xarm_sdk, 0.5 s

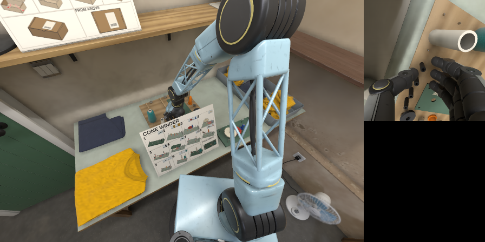R 560 306 852, 8 11 -99, 58 81 14, 25, tips 0 -25 176, 30 23 178, 0 23 178, -30 23 178. Base. Camera 13 210 1595, 59 5 -81, 9 -100 0
arm.set_servo_cartesian([560.0, 306.2, 852.3, 172.1, -0.2, 144.4])
arm.set_gripper_position(137)
arm.move_thumb(0.0, -24.7, 175.8)
arm.move_index(30.3, 22.8, 177.7)
arm.move_middle(0.0, 23.2, 178.3)
arm.move_ring(-30.3, 22.8, 178.2)
base.move(0.0, 0.0, 0.0)

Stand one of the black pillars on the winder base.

arm.set_servo_cartesian([559.2, 306.3, 830.2, 172.2, -0.2, 144.4])
arm.set_gripper_position(140)
arm.move_thumb(0.0, -24.9, 175.8)
arm.move_index(30.3, 22.5, 177.7)
arm.move_middle(0.0, 23.1, 178.3)
arm.move_ring(-30.3, 23.1, 178.4)
